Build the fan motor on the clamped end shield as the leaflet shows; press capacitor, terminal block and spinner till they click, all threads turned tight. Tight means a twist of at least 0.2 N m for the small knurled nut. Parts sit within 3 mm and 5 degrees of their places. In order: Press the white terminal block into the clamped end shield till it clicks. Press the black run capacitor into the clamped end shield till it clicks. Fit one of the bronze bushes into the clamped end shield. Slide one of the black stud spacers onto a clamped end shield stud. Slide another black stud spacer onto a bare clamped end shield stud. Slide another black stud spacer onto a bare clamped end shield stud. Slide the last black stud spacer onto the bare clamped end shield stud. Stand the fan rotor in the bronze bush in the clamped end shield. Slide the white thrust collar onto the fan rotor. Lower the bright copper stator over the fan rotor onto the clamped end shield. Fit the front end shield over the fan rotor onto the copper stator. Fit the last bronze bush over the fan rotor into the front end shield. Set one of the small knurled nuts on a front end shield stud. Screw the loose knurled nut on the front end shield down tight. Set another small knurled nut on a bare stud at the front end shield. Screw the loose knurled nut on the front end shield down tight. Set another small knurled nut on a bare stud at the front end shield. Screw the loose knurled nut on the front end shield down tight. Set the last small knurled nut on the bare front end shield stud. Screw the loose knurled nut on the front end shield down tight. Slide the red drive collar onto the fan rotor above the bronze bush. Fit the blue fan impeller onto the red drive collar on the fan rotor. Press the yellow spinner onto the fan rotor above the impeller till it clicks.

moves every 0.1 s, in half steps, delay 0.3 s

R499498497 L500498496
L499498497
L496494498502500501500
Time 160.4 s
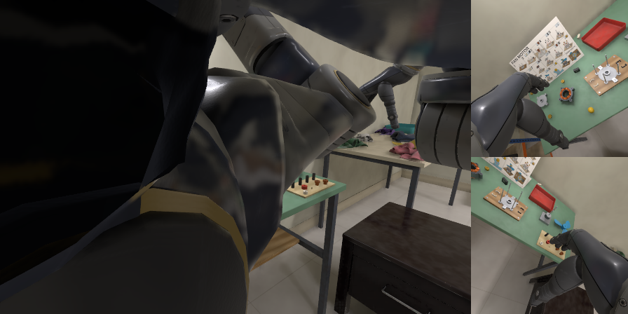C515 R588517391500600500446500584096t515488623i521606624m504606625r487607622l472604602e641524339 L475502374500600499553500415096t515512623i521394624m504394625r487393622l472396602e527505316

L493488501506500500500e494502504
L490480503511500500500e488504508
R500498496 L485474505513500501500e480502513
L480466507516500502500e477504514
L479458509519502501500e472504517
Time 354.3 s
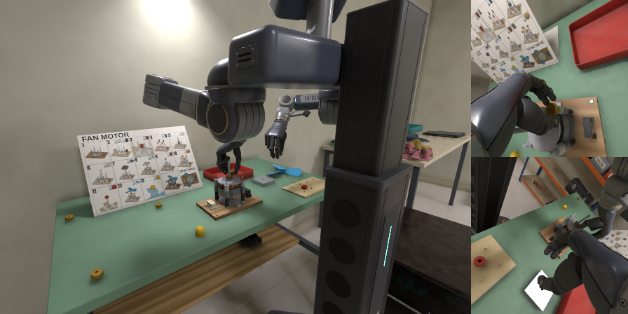C515 R544559475500600500445500416040t515519624i524574625m506574625r490541566l479539559e631502487 L494568449507599491589489455025t515474624i524433625m506434625r490459564l479461558e444494415

Lt500499500i500505500m501505500r500500502l500500501
L499500497500502500500t499500500
L499500497500506500500i500505500m500505500
L501500498500506500500i500505500m500505500
L501500498500506500500i500505500m500500499
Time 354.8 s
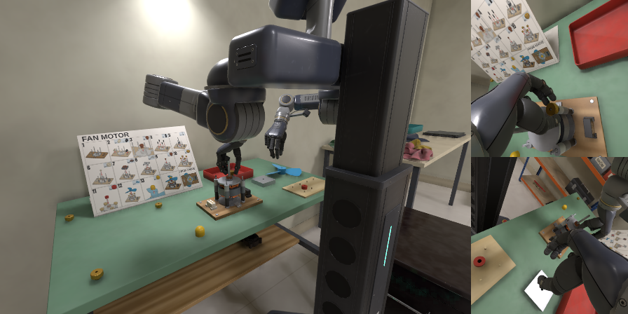C515 R544559475500600500445500416040t515519624i524574625m506574625r490541566l479539559e631502487 L494568449507599490589489455024t515473625i524434625m506435625r490459565l479461559e444494415

L502500496500506500500t500498500i499501500m500501500
L502500496501530498500t501490498i499503499m500504498r500500499e489488480
L503500499501574498500t501484496i498506497m499508497r500500497l501500497
L503498497500606500500i499507497e452482422
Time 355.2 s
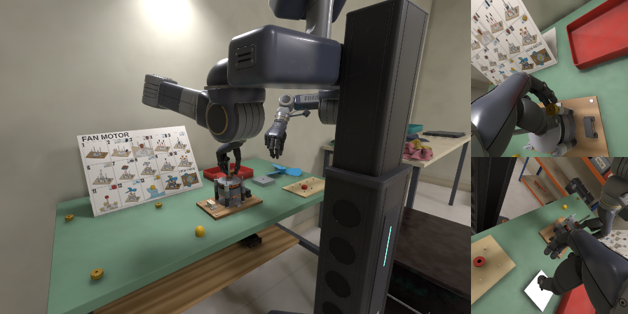C515 R544559475500600500445500416040t515519624i524574625m506574625r490541566l479539559e631502487 L493568449506599490587489451020t515475625i524440626m506439626r490459566l478461559e444494415

L503498497500614500500t501485496i499507497m500508497r500500497
L503498497502606501500t500484495i499509497r500500497l501500498e454494406
L503498497503592499500t500482494i498509497m500509496r500500497l501500498
L502498496501582498500t500481494i498509497m499510496r500500497l500500498e482488432
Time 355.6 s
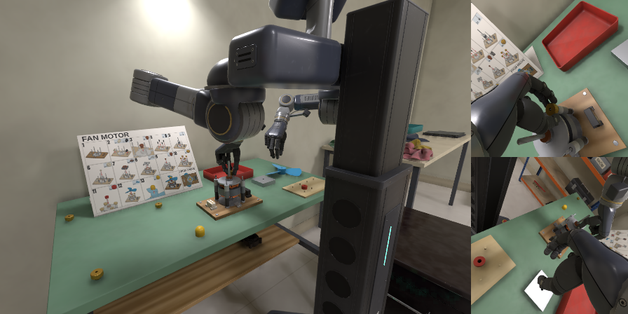C515 R544559475500600500445500416040t515519624i524574625m506574625r490541566l479539559e631502487 L494568449501599487553489416017t516472624i524440625m506440625r490459564l479461557e437491405

L502498496501576498500t499481494r500500497l500500498
L502498496500574500500i498510497m500510496l500500498
L501498498500572500500r500499497l500499498
L501498498501572498500
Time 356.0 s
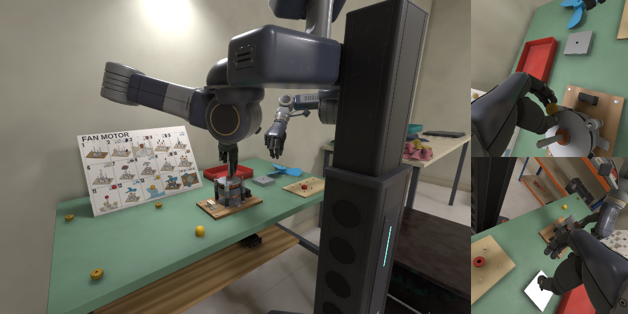C515 R544559475500600500445500416040t515519624i524574625m506574625r490541566l479539559e631502487 L494568449493599490484489402016t517471624i524440625m506440625r490460561l479461555e430489388

L501498498501574498500e483568489
L499498497500574500500t498481494r499499499l500499499
L499498497500580500500
L499498497499594502500e504560538
